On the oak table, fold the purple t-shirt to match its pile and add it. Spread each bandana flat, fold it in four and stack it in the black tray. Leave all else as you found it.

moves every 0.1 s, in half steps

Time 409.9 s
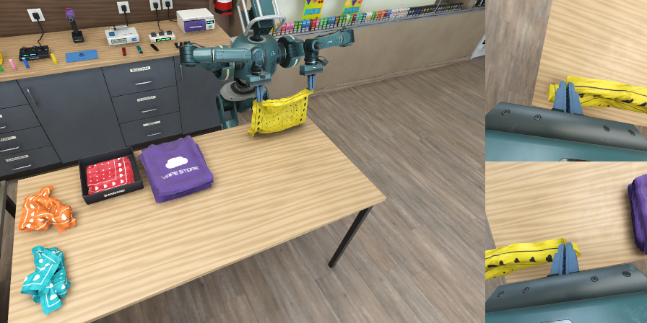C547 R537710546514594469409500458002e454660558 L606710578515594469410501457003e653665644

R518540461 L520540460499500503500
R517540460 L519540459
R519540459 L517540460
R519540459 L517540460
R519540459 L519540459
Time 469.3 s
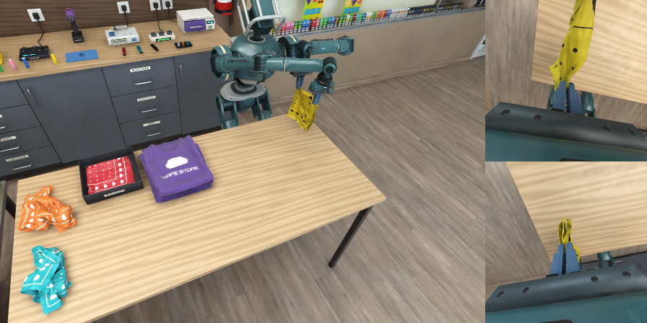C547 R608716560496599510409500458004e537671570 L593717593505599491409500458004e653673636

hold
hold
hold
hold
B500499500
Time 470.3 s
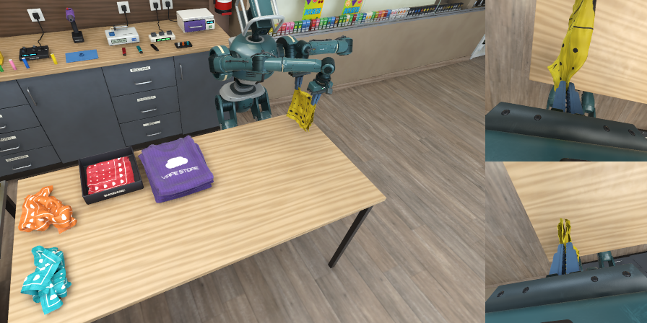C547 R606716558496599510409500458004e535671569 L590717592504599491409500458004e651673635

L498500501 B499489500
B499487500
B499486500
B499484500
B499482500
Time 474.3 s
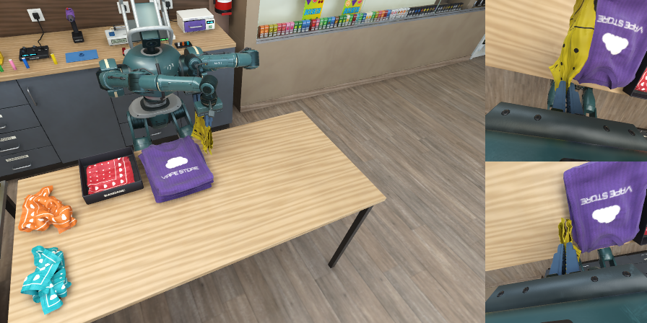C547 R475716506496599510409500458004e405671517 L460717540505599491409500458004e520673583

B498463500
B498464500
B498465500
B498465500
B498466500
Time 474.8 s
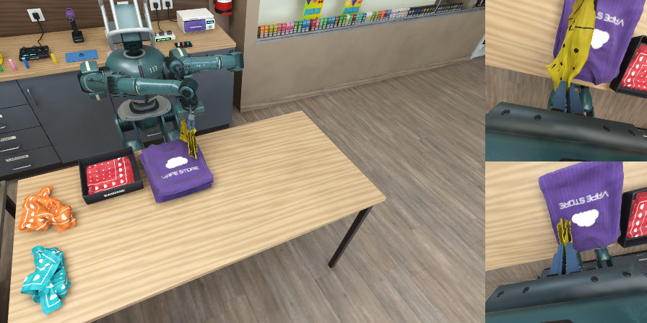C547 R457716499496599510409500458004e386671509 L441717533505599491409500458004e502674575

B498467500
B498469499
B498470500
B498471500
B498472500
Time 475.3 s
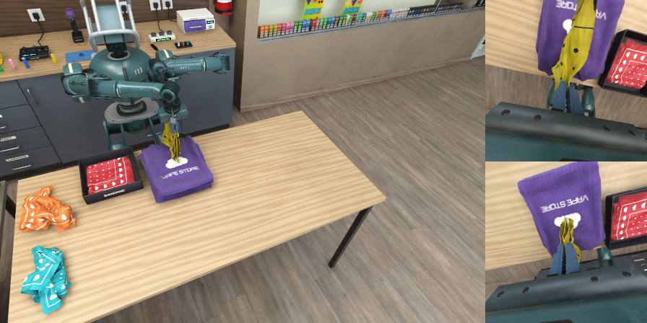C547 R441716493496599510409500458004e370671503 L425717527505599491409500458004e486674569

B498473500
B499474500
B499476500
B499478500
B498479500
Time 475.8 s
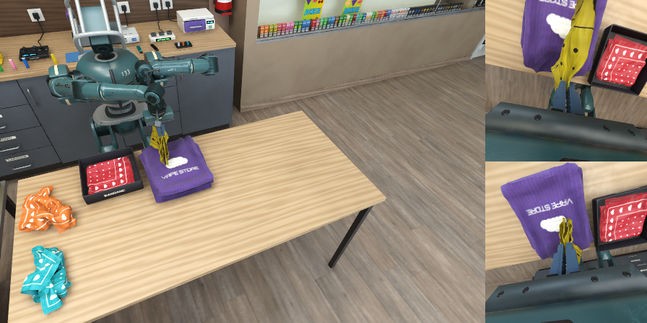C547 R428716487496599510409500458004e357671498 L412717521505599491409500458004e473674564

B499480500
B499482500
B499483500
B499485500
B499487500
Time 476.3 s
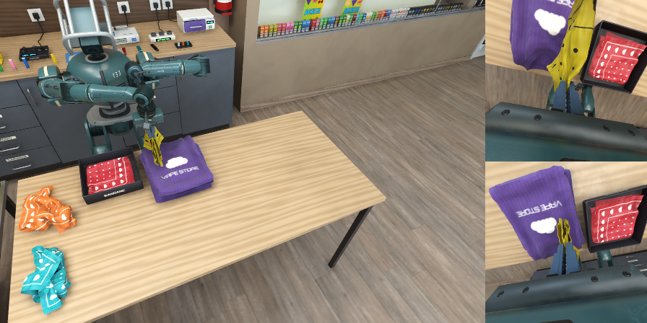C547 R419716484496599510409500458004e348671494 L403717518505599491409500458004e464674560

B499488500
B499490500
B500492500
B500494500
B500495500
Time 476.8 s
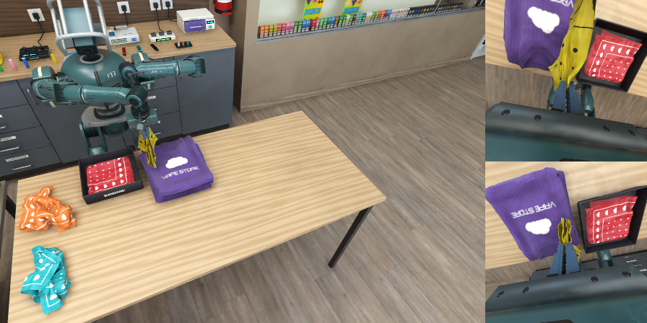C547 R414716482496599510409500458004e343671492 L398717516505599491409500458004e459673558

B500497500
hold
hold
hold
hold
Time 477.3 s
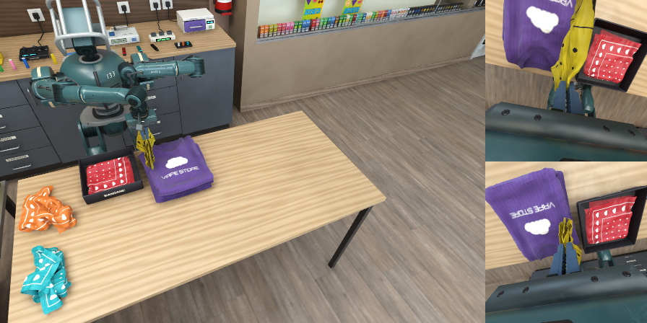C547 R414716482496599510409500458004e343671492 L398717516505599491409500458004e459674558

hold
hold
hold
hold
hold
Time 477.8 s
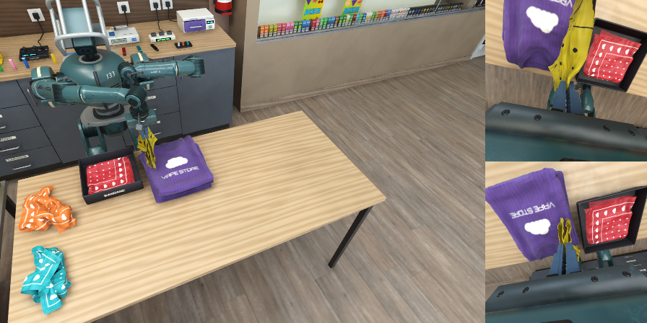C547 R413716482496599510409500458004e343671492 L398717516505599491409500458004e459674558

hold
hold
hold
hold
hold
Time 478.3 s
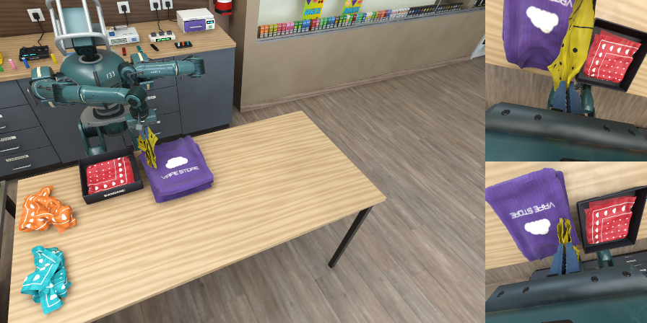C547 R413716482496599510409500458004e343671492 L398717516505599491409500458004e459674558

hold
R500510500 L500510500
R499520498 L497520499
R498526496 L497524499
R496526497 L496524497
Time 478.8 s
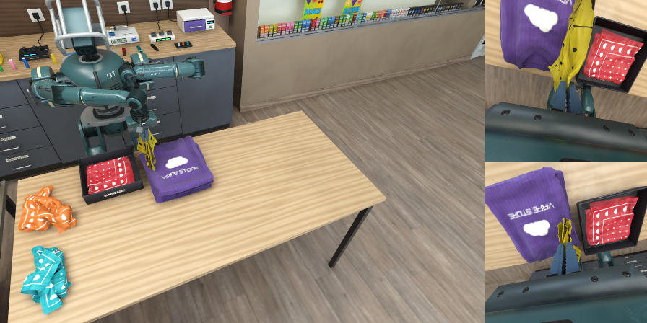C547 R413720481496599510409500458004e342672491 L397720515505599491409500458004e459675557

R495524498 L496526497
R494524496 L494526496
R491526496 L488524495
R485526492 L485524492
R479522490 L479522490
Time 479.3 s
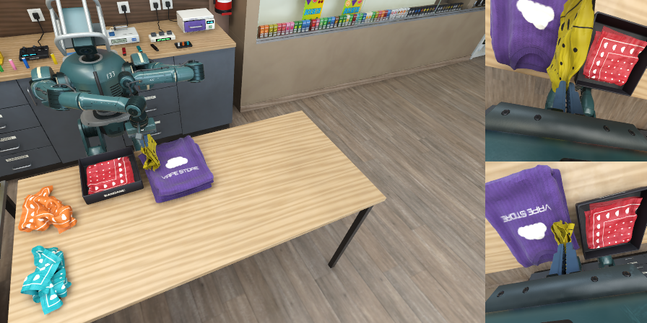C547 R411727480496599509409500458004e339674486 L395727514505599491409500458004e458678554

R477520490 L477518490498500501500
R474514489 L474514489
R470510486 L470510486
R468508485 L468508485
R465506484 L466506486
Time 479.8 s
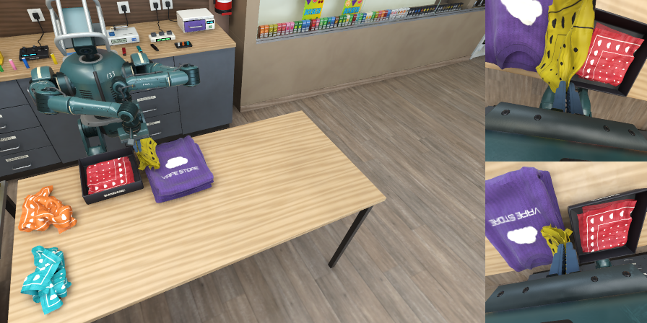C547 R403730477496599510409500458004e331674480 L387731511505599490409500458004e453678546

R465506484 L465506484
R465506484 L464506483
R464508483 L464508483
R464510483 L465510484e471496470
R465512484501500502500 L463512485e469496471
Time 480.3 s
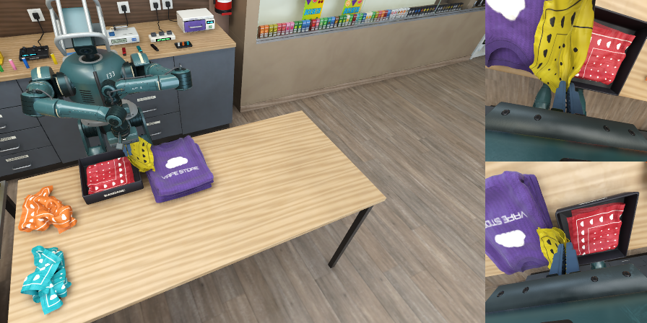C547 R394732472496599509409500458004e321673474 L378733506505599490409500458004e445677537

R463514485 L463512485e469498471
R464514483 L464514483
R464514483 L464516483
R465518484 L467518483
R468520485501500497500 L468518485502500499500
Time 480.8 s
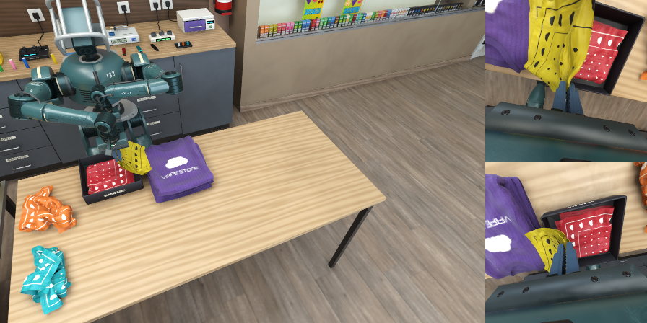C547 R384737468495599510409500458004e312674470 L368737501505599490409500458004e437678529

R468522485503500496500 L468522485503500496500
R468524485503500496500 L468524485
R469526487501500497500 L469526487501500497500
R471526488501500497500 L471526488
R470526486501500497500 L470526486501500497500
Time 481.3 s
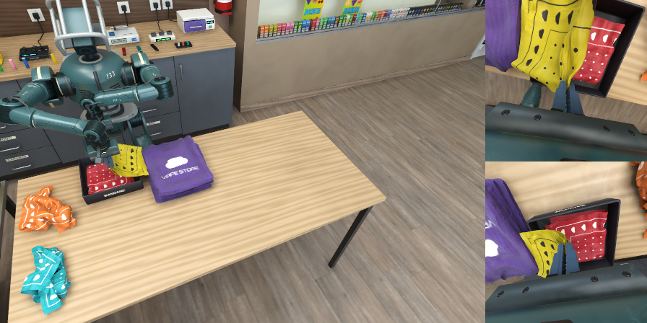C547 R375743464499599511409504458004e302677467 L359744498508599492409504458004e427681522

R470526486501500497500 L470526486
R471528488503500496500 L471528488503500496500
R474528489503500496500 L474526489503500496500
R473526487502500495500 L474526489502500495500
R473526487502500495500 L474526489
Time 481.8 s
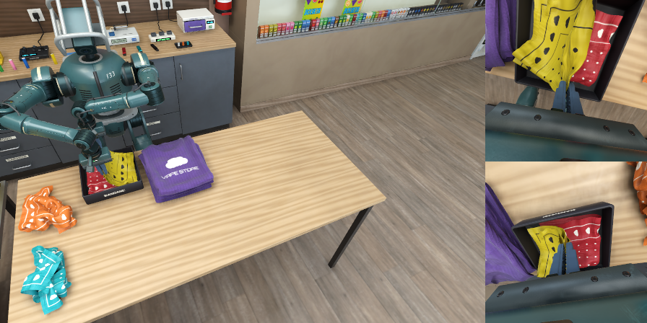C547 R368751460502599513410508458004e293682464 L352751494512599494410508458004e417685516

R476526488502500495500 L474526489501500497500
R478528491503500496500 L477528490503500496500
R479528490503500496500e477510498 L478528489502500495500
R478526489502500495500 L479526490502500495500
R479524490502500495500 L480526492e467508492
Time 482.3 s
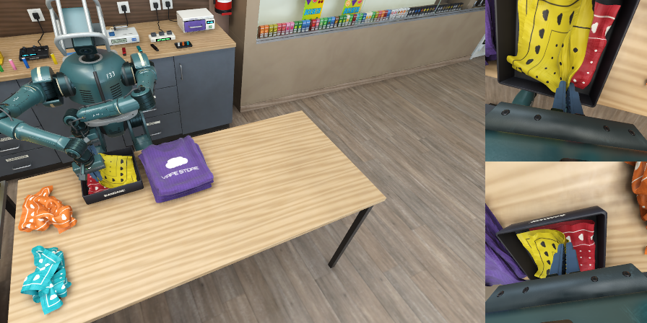C547 R362758457507599515410513458004e286685464 L346759491516599496410513458004e407689513

R480526492503500496500 L480526492501500497500
R483526493503500496500 L482524491502500495500
R485526492502500495500 L485524492
R486526494 L487524493501500497500
R488524495501500497500 L488524495501500497500
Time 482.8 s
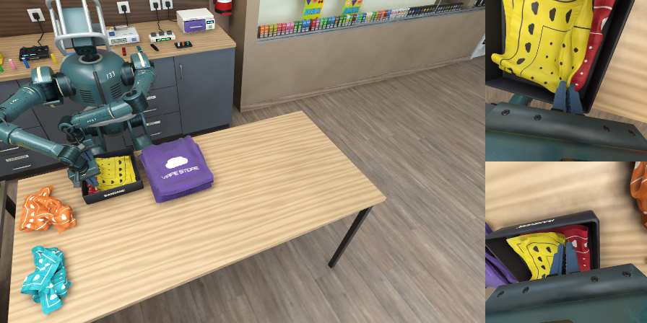C547 R357765455511598516411517458004e280690463 L341766489519598497411516458004e399693512

R491524496 L489524497
R492524497 L492524497
R494522496 L494522496
R496520497 L494520496
R496512497 L497512499
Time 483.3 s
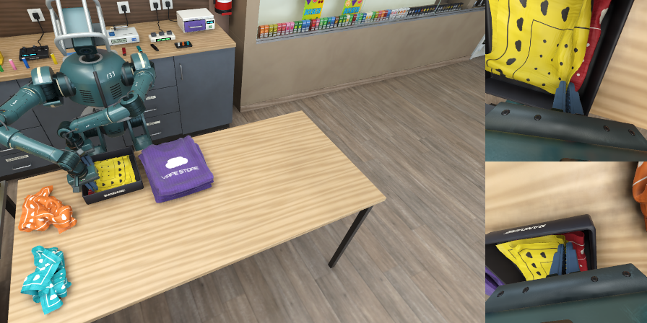C547 R355772454511598517411517458004e279693463 L339772488520598498411517458004e396697511

L500504500
hold
hold
R500500500500500500510 L500500500500500500504
R500500500500500500505
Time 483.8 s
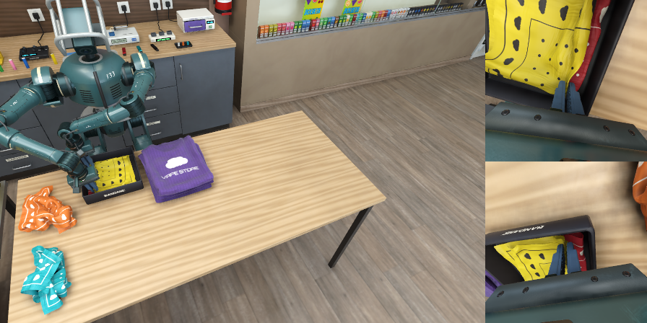C547 R355772454511598517411517458010e279693463 L339773488520598497411517458006e396697511

R500502500500500500507 L497502499500500500507
hold
hold
hold
R497500499500500500507 L500500500500500500507
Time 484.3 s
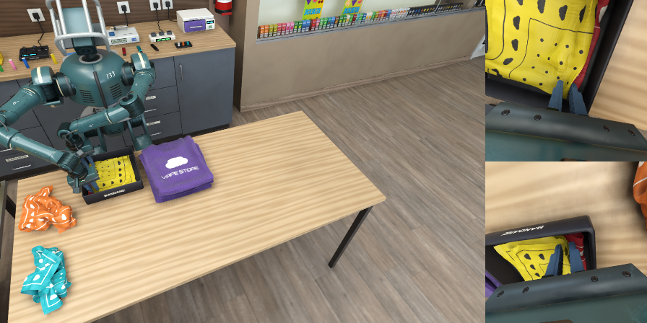C547 R355772454511598517411517458017e279693463 L338773488520598497411517458017e395697511

hold
L499502498
R500502500
R500494500 L498494501
R500482500 L496480500
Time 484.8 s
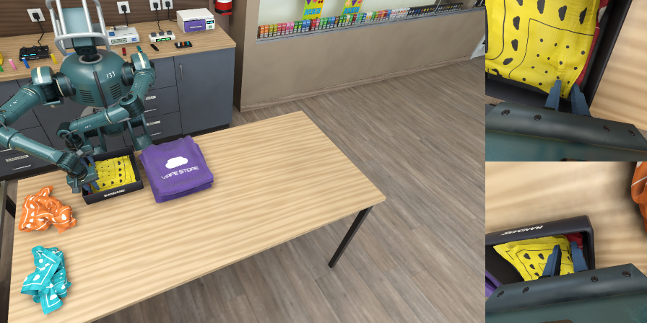C547 R354771454511598517411517458020e279693463 L338772488520598497411517458020e395697511

R500470500499500503500 L495470498499500503500
R499466498 L496464497
R497464499499500503503 L499462498499500503500
R496460497499500503500 L500460500499500503500
R495458498498500505500 L503458501497500504504e513474503
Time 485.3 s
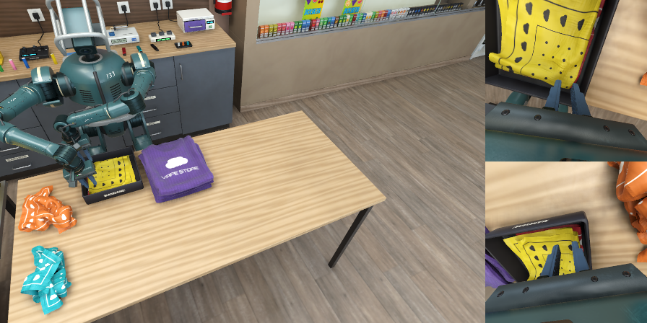C547 R353761453509598516410515458023e278689464 L337762487517598496410514458021e397693511

R494454496496500506500 L504454503498500505500e518470504
R493452495496500506504 L509452504497500508500e528472506
R489450492497500508500 L514450509497500508500e536474509
R486450491497500508500 L519452511496500506505e539472511
R484454490496500509500 L524454512496500506500
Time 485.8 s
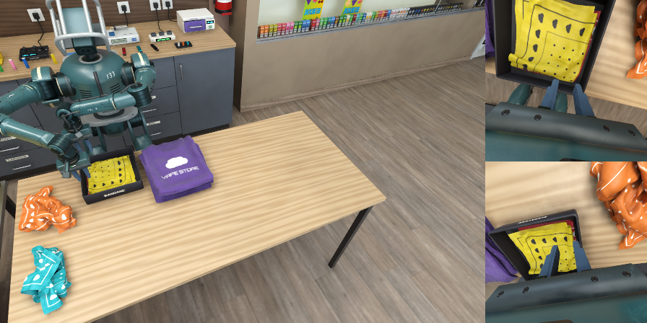C547 R350748451502599512410507458027e278682465 L341749489511599493410507458029e405685513

R481460489497500508504 L525458514496500506500
R477464490498500505500e490476507 L527464513498500505500
R472470490 L530470509499500503503
R469472489499500503500 L534472509499500503500
R465476489499500503503 L537476510
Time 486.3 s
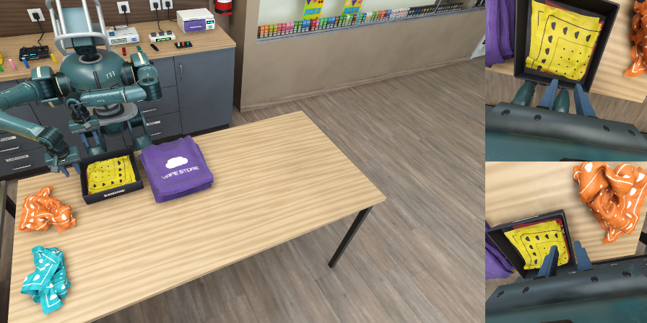C547 R343739448498599511409502458034e274676467 L349739493506599491409502458032e416680517

R462478488499500503500 L539478509499500503500
R461482489499500503500 L538482508499500503503
R463486490 L539486507
R463490490 L538488508
R466492491499500503500 L535490507
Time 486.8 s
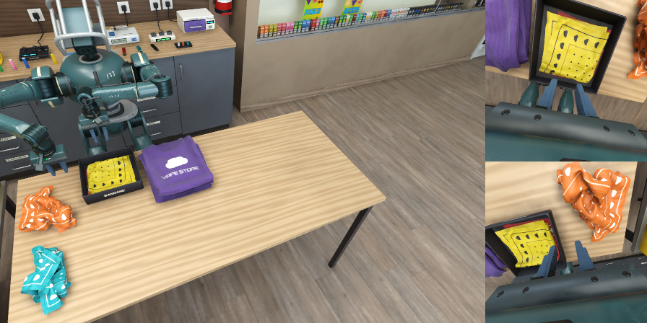C547 R333735445496599510409501458034e266676469 L360735495505599491409500458035e427679522

R476494492499500503503 L525494505500500500500
R489496497 L513498503
hold
hold
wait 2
R487504505500506500500
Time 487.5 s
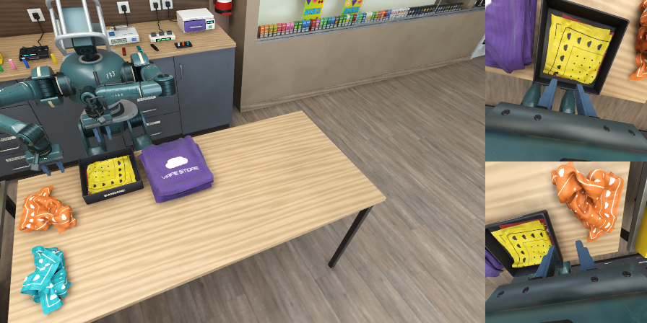C547 R331734445495599509409500458037e264676470 L362734495505599491409500458035e430679524

R473506509497514499500
R464508509497520499500
R463510510496522502503
R462516513496524502500
R460518514496526500500
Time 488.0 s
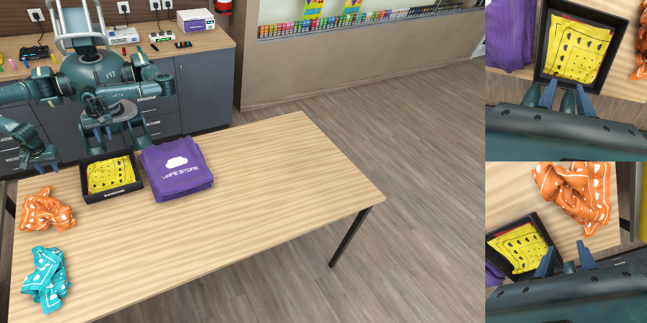C547 R322737447497600507403499475040e254678474 L362735495504599491409500458035e430679524

R457522513496528500500
R458526515498528501500e460508523
R461528516498528501500e462512522
R463530515496528500503e462518522
R464536514496528500500
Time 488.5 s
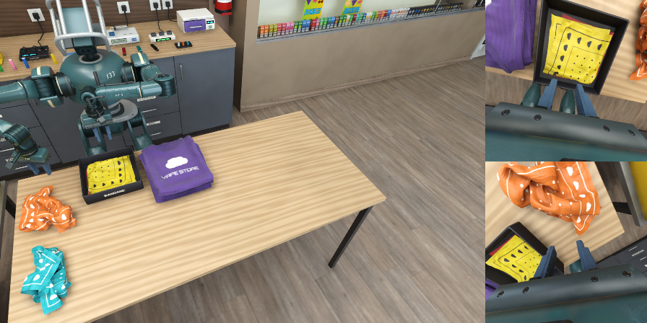C547 R310744451498600504400498502042e243682480 L362734495504599491409500458035e430679524

R467540515497526499503
R469542514497524499500
R471544513496522500500
R475546513497520499500
R479544511497518499500
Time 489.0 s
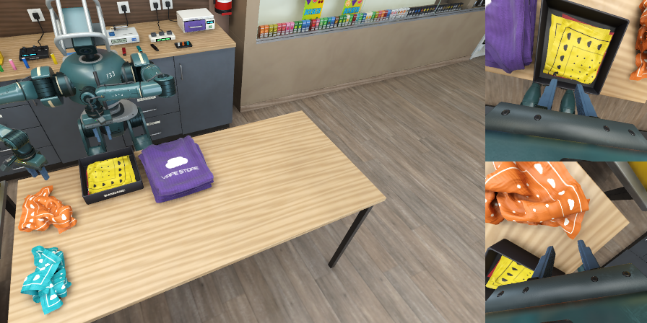C547 R302756455500600501403499524045e234688485 L362735495504599491409500458035e430679524

R482542509498516501500
R486534507498514501500
R492520506
R498506501499504498500e494510505
Re496508502
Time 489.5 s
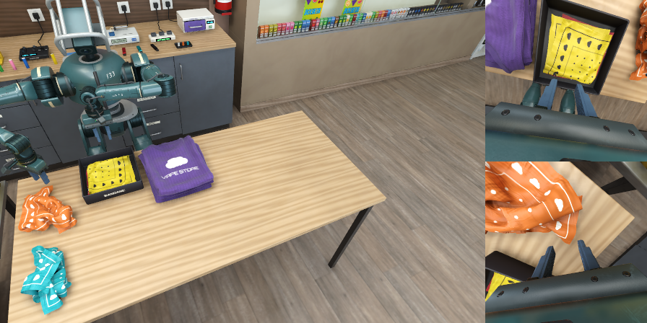C547 R299763456500600500406500534045e232692487 L362735495505599491409500458035e430679524

R500500500500500500500
hold
hold
R500508500500494500500
R502518499500486500500
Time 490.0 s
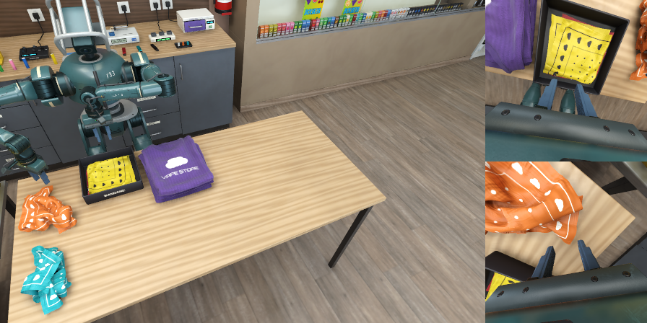C547 R299764456500600500405500533045e232692487 L362735495505599491409500458035e430679524

R502526499500482500500
R502530499500480500500
R502536499500478500500
R502538499500476500497
R500538500500478500500
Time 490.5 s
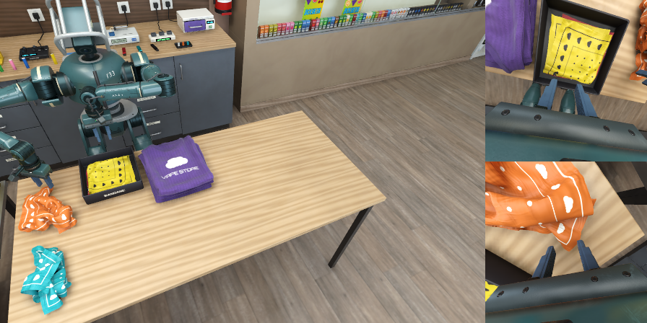C547 R300773456500600500401500513042e234694485 L362735495505599491409500458035e430679524

R500538500500482500500
R500534500e505518493
R500530500e504518495
R500518500e502506499
hold
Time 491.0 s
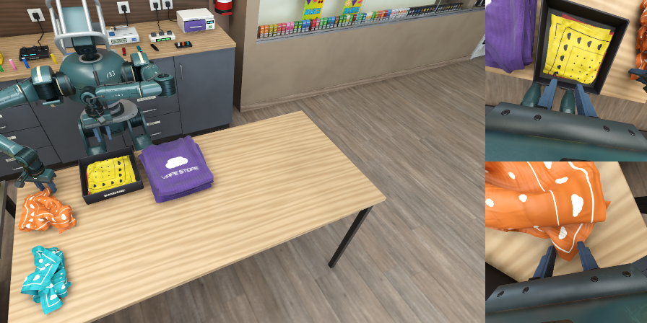C547 R300780456500600500400500505042e235697483 L362735495505599491409500458035e430679524

hold
hold
R500504500500500500497
hold
hold
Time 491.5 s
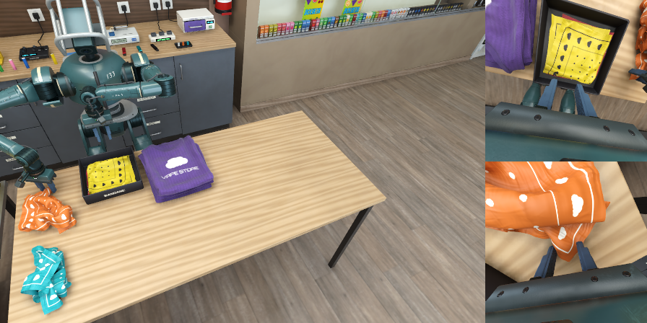C547 R300780456499600500400499505039e236697483 L362734495505599491409500458035e430679524

R500504500501500497496
hold
hold
R500504500500500500495
hold
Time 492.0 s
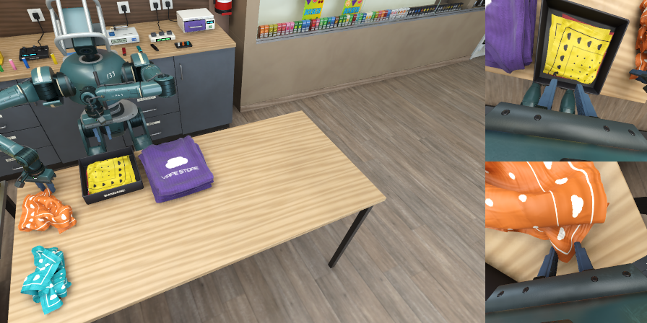C547 R299780456499600500400499505030e235697483 L362734495505599491409500458035e430679524

hold
hold
R500504500501500497496
hold
hold
hold
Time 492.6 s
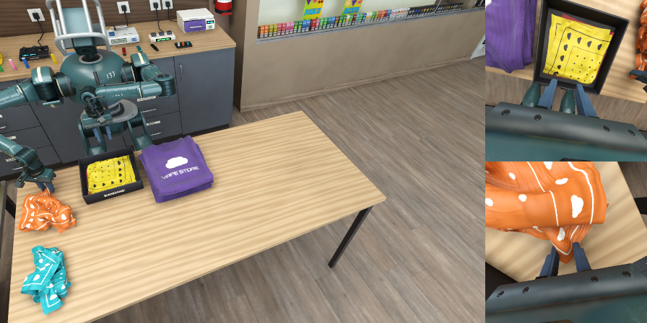C547 R299780456500600500400500505027e235697484 L362734495505599491409500458035e430679524

R500506500500500500496
hold
hold
hold
R501504502502500499496
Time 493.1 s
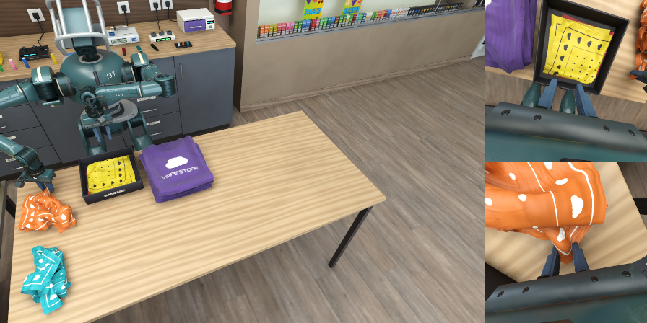C547 R299780456499600500400499505019e235697483 L362734495505599491409500458035e430679524

hold
hold
hold
R500504500499500498496
hold
hold
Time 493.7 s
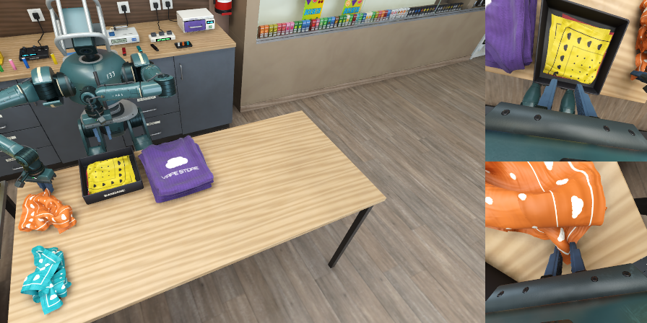C547 R299780456500600500400500505015e235697484 L362734495505599491409500458035e430679524

hold
R500506500502502499496
hold
R500506500500500500500
hold
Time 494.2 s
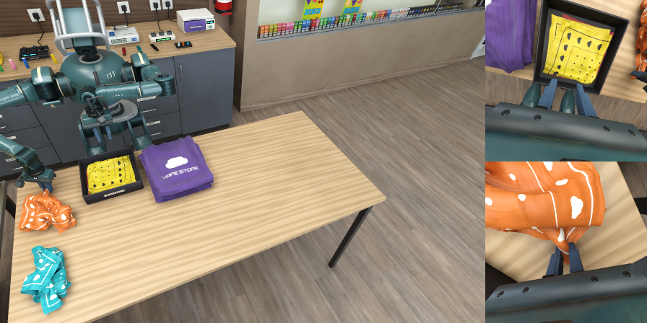C547 R299780456500600500400500505012e235697483 L362734495505599491409500458035e430679524

R501506502500500500497
hold
R501504502502500499500
hold
R500506500502500499497
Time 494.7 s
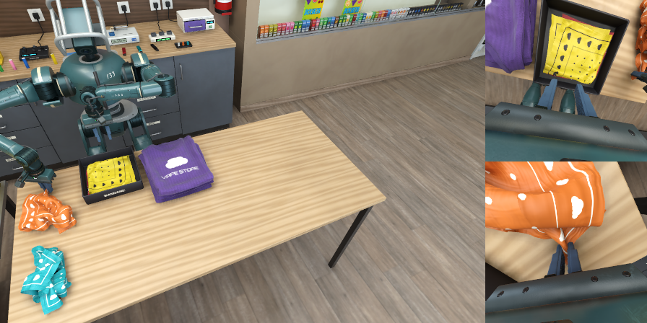C547 R300780456500600500400500505004e235697483 L362734495505599491409500458035e430679524

hold
R500506500500500500504
hold
R498506501500500500495
hold
hold
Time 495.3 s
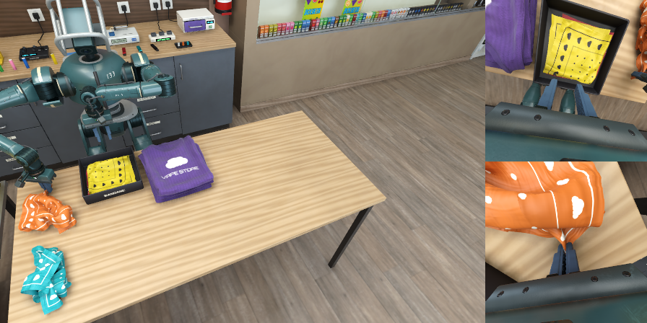C547 R300780456499600499400499505003e235697483 L362734495505599491409500458035e430679524

hold
hold
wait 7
R500486500502500499500
R503466501
R504450500500498500500
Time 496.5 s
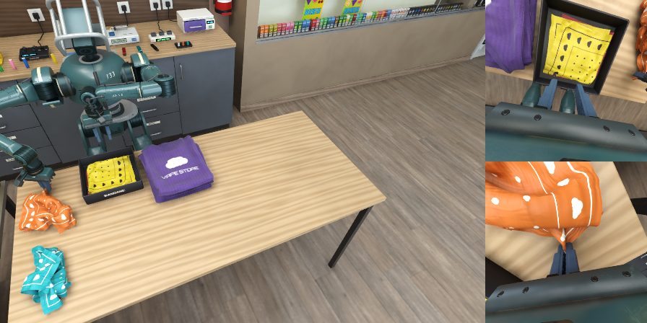C547 R300777456500600500400500505003e234696484 L362735495505599491409500458035e430679524

R506446499
R505444497500498500500
R505442497500496500500
R507438496499496498500
R508436494496496497500
